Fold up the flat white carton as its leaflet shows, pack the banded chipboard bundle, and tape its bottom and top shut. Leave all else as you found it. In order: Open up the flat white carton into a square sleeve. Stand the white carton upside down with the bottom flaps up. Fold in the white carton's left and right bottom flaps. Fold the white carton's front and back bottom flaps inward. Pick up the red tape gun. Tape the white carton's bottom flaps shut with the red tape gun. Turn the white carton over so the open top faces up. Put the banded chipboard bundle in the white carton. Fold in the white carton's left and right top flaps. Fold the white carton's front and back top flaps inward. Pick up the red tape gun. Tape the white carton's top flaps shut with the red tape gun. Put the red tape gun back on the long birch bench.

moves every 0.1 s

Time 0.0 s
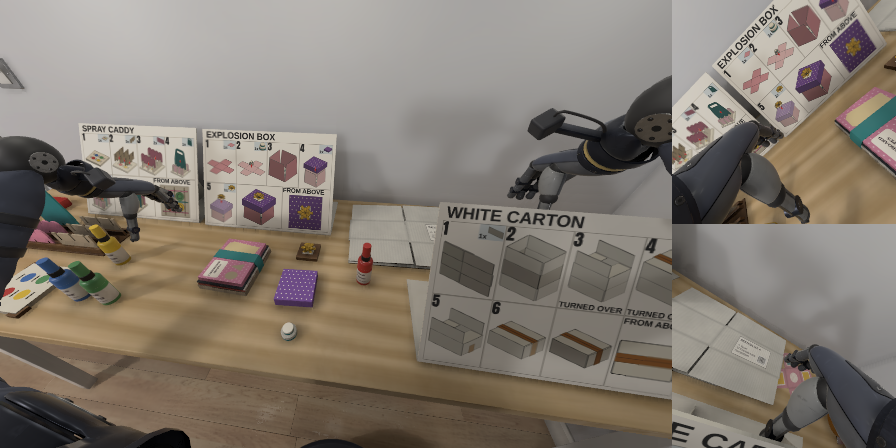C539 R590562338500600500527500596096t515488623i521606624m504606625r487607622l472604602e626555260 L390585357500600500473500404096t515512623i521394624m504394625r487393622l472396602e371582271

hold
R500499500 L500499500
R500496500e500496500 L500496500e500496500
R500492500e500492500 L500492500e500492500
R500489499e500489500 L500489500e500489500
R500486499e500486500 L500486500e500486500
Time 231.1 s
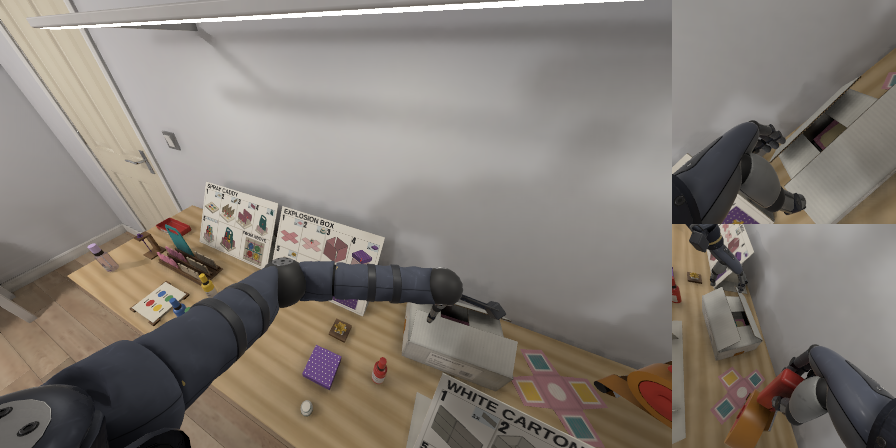C539 R655598290502599490470510595016t514530624i519561625m504561626r488550620l473555609e635555200 L568642336500600499449499414079t515500624i521406625m504406625r488405622l473404607e473592318

R492495519497483503500 L503504504e504495501
R491495520497481503500 L503505504e504495501
R491495520497481503500 L503505504
R490496519497482503500 L502507503501500500500
R488498517497482503500 L502508502
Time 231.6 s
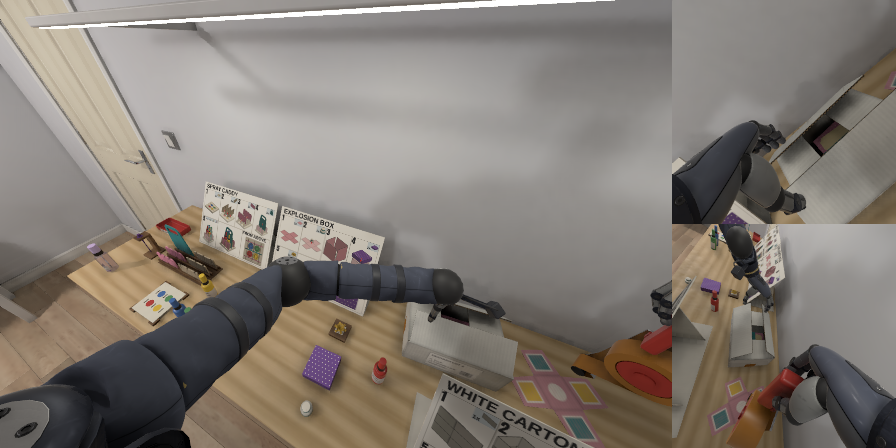C539 R651596299499599486442511581016t513530624i519561625m504561626r488550620l473555609e637557219 L569644338500600499449499414079t515500624i521406625m504406625r488405622l473404607e475591317

R486502517497482502500 L502512502
R483505517498482501500 L502516502
R480510515499482501500 L501521502
R478514514500482501500 L500525501
R477516512501483500500 L499527499
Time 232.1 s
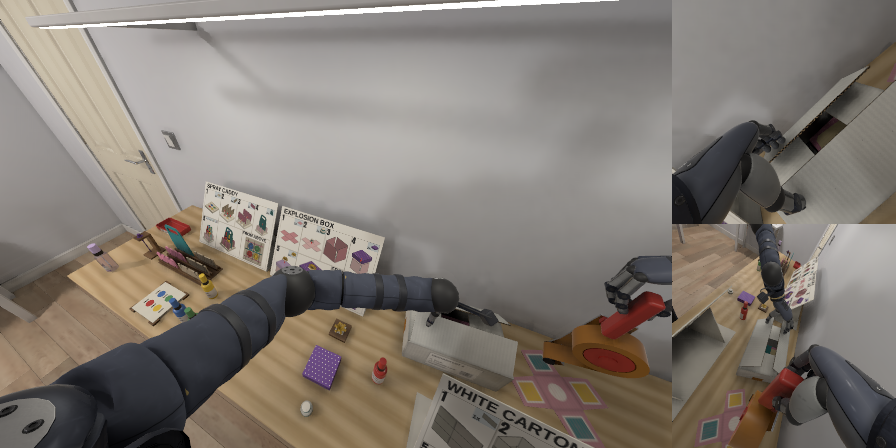C539 R642601309501599483416510553016t513530624i519561625m504561626r488550620l473555609e636560235 L571654339500600500449500414080t515501624i521405625m504406625r488405622l473404607e477595314

R478516510501485500500 L499527499
R482513507500488500500e497503511 L498524499e502507494
R488510506500491501500e497501508 L498520499m500499501
R494504504 L498514500
R498501502 L498510500
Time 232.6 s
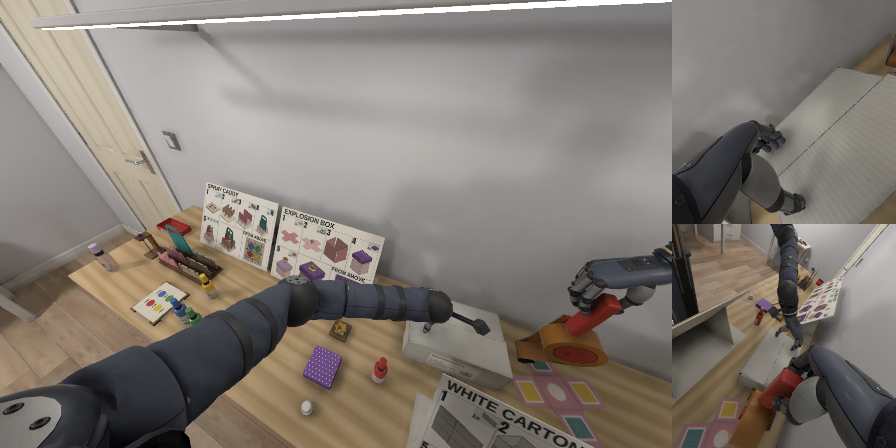C539 R634608313503599485407508536016t513530624i519561625m504561626r488550620l473555609e635562241 L571663340500600500449501414078t515500624i521406625m504408625r488405622l473404607e479598312

R500499501500500499500 Lm500497501
Lm500496501
hold
L498508500m500496501
R501499501 Lm500495501
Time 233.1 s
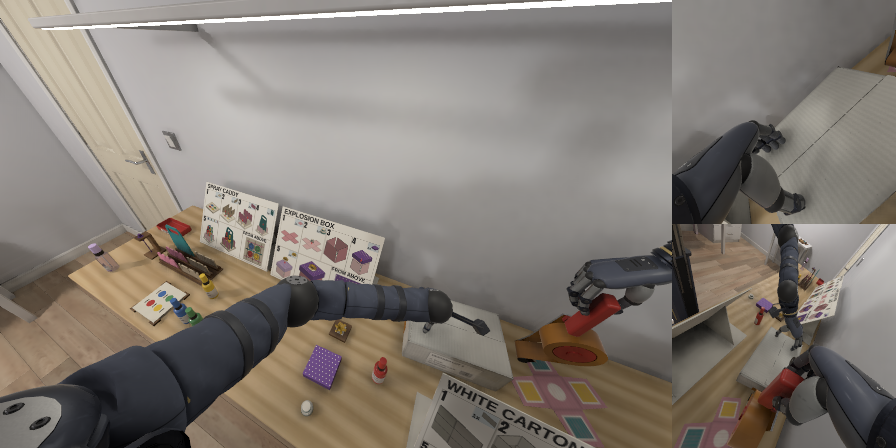C539 R634608313504599485407509535016t513530624i519561625m504561626r488550620l473555609e635562241 L571663340500600501449501414078t515500624i521406625m504408625r488405622l473404607e479598312

L498509500t501501501
Rt506535484m500486493r499501500 Lm500494501
hold
Rm501487494 Lm500493501
Rm502489495
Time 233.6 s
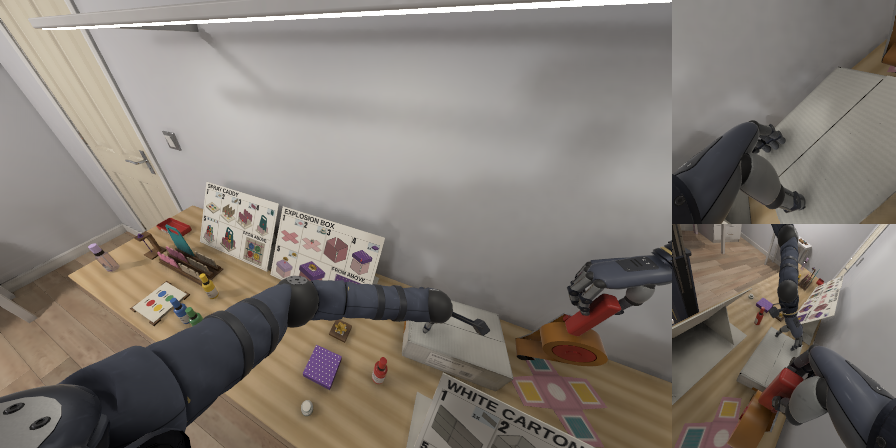C539 R634608313504599485407509535016t514530624i519561625m502560625r488551620l473555609e635562241 L571663340500600500449501414078t514500625i521406625m504408625r488405622l473404607e479598312

hold
R500500502500500500500 Lt502502499m500492501
R497502504500500504500
R494504506500500508500 L498509500m500491501
R493504507502500512500 Lt502503499
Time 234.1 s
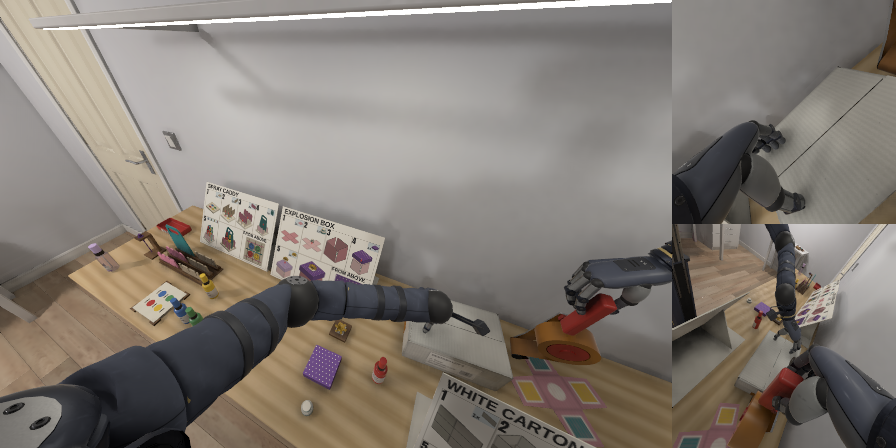C539 R633609314499599485407505536016t514530624i519561625m503561625r488551620l473555609e634563242 L571663340500600501449501414078t514500624i521406625m504407625r488405622l473404607e479598312

R493503507504500515500
R493502505506500516500 Lm500491501
R493502504507500516500t504534485i501478491m501487494r501499500 Lm500490501
R493501504505500514500t503532486i501476490
R492501506504500512500
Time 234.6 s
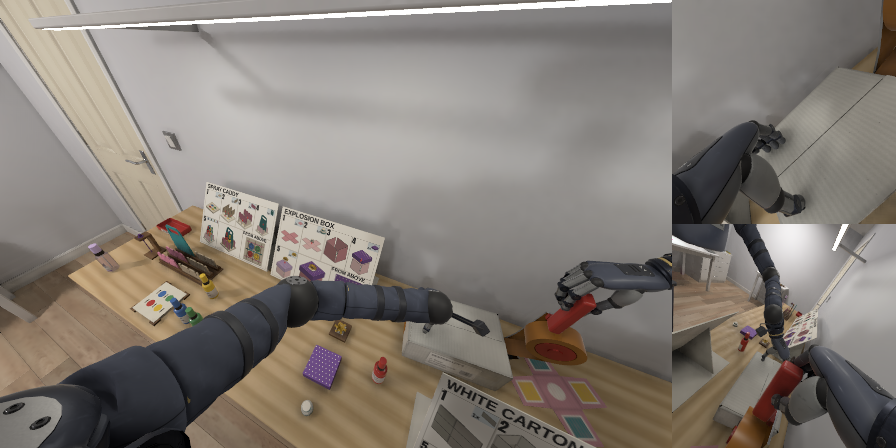C539 R627611316471596494410475535016t516531624i519563626m502560626r488550620l473555609e633569244 L571663340500600501449501414079t515501624i521406625m504407625r488405622l473404607e479598312

R491501506503500509500 Lt502502501
R493500505502500506500t501536484m502491495
R495499504
Lm500490500
hold
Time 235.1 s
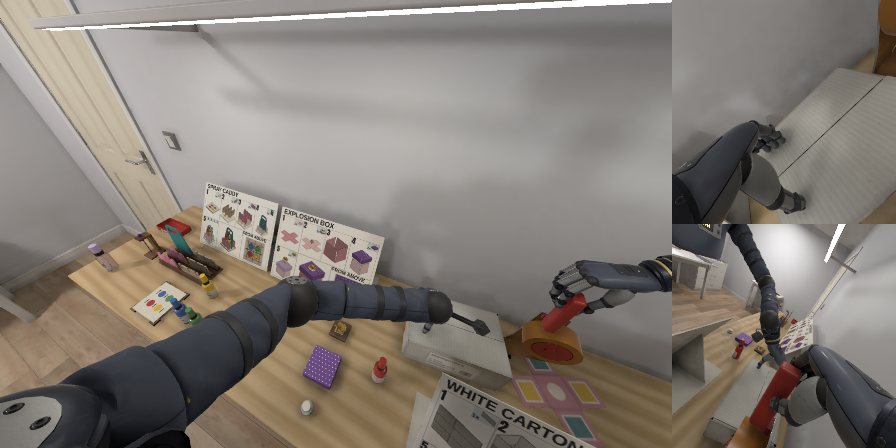C539 R625611317466594496411469534017t516527624i518561625m503558625r488550620l473555609e633570244 L571663340500600501449501414080t515500625i521406625m504405625r488405622l473404607e479598312

hold
R497497503501499503500t499538484i502479492r499501500 Lt501498500i500502500m500500501
R496494503 Lt501490501i500506501m500505500
R494491504500499502500 Lt501482501i500510501m500507500
R492488505499500501500i499482494m501490495 Lm500508500
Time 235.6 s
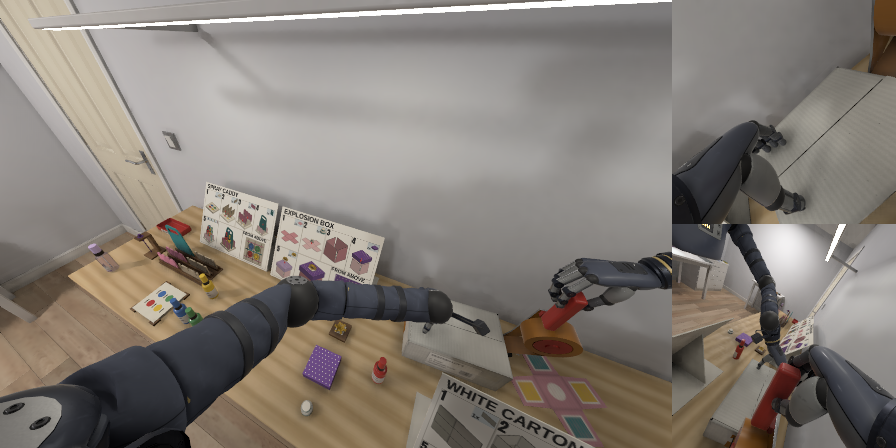C539 R624610317466594496411470534018t513527624i522561625m503560626r488551620l473555609e632569244 L571663340500600501449501414079t514501625i521410626m504403625r488405622l473404607e479598312

R489487506498500497500e502491502 Lt501484501i500505501m500506501
R486486507496499493500e501488502 Lt501489500i500503500
R483487508496499489500e501488503 Lt501493500i500501500m500501500
R480490509495500488500t504538484m502489494r501499500 Lt501497500i500499500
R478493510495500488500 Lt501498500i500497500m501500500
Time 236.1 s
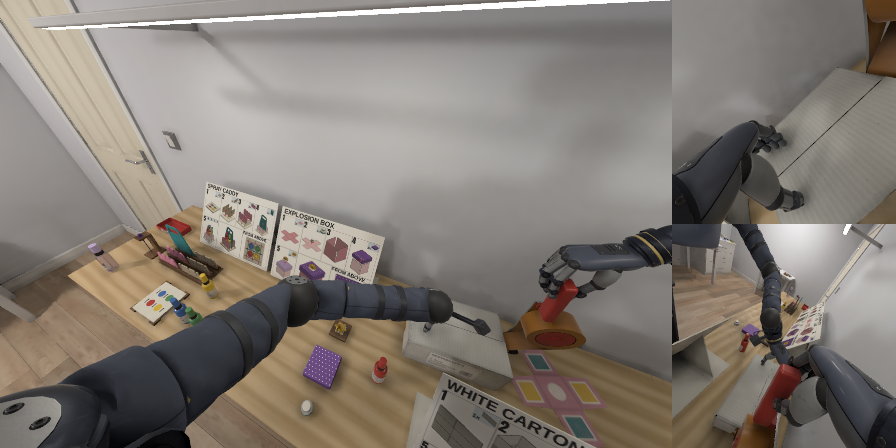C539 R617603320484598487407490536017t511529624i522560625m503561626r488551620l473555609e633563245 L572663339501600500449500414072t514497625i521412626m504407625r488405622l473404607e479598312

R476496511495500488500t506537484m501486493 Lt501499500
R476498512496500489500 Lt501500500i500496500
R476501512497500491500t507536485m501485493 Lt501501500
R478503511497500492500 Lt501502500m500499500
R479504510498500493500
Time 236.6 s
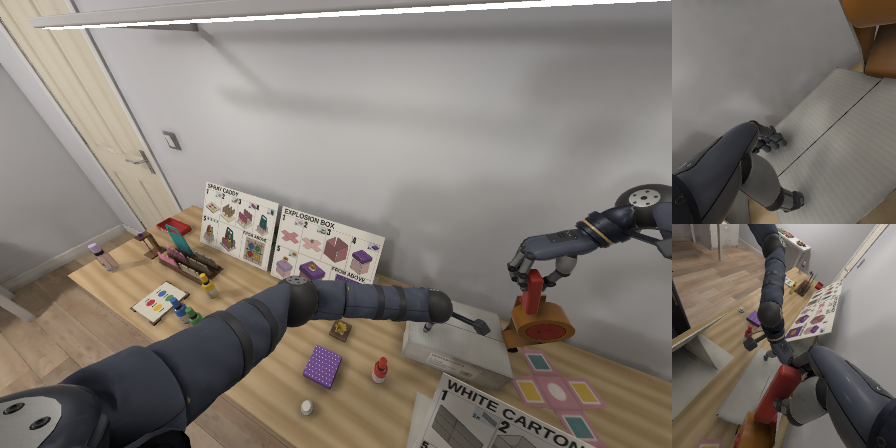C539 R606603324502598480407509535017t511529624i522560626m503562626r488550620l473555609e631561252 L572663339501600500449501414072t514497625i521412626m504407625r488405622l473404607e479598312

R480504509498500494500t508536484r499501500 Li500495499
R480504509498500495500e494495514 Lt501502500
R479504510498500495500
R479503510499500496500t509536484i498482492
R478502509 L497509500t501502500
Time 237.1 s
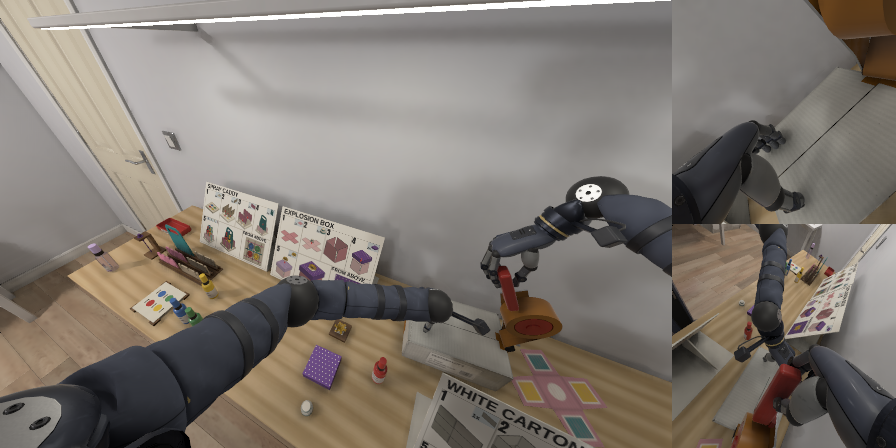C539 R594605329515596476409523535017t512529624i522561626m503562626r488551620l473555609e627560259 L571663340500600500449500414076t514498625i521407625m505407624r488405622l473404607e479598312

R479502509500500500500
R479502509
R479502510 L497510500
R479501510
R480501509
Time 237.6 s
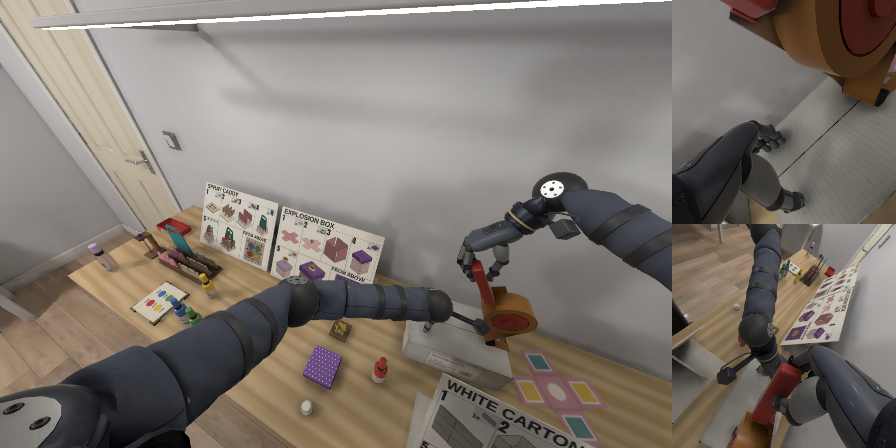C539 R582605333515596476409523535017t514529624i523561625m503561626r488551620l473555609e623560266 L572663340500600500449500414076t515498625i521407625m505407624r488405622l473404607e479598312

R483501508
R488501506e496499505
R494501504e498498503
Re500499500
Rt507536484i498480492r501499500
